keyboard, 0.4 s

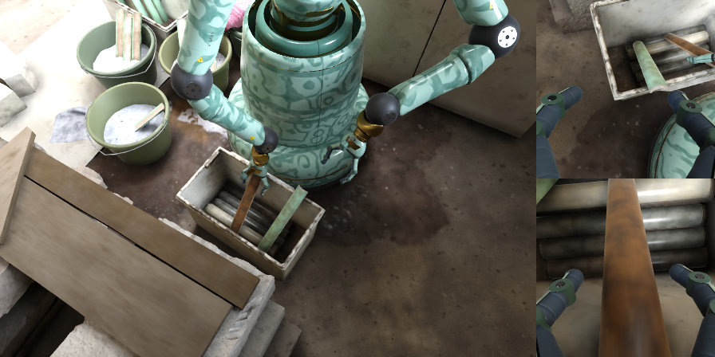R -71 967 499, -23 93 -28, -81 -2 59, 54, tips 0 -32 96, 0 32 97. L 127 767 436, -51 77 -39, -60 0 80, 53, tips 0 32 97, 0 -32 97. Camera 1136, -3 88 48, 100 3 0

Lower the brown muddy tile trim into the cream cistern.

R> r23 x1
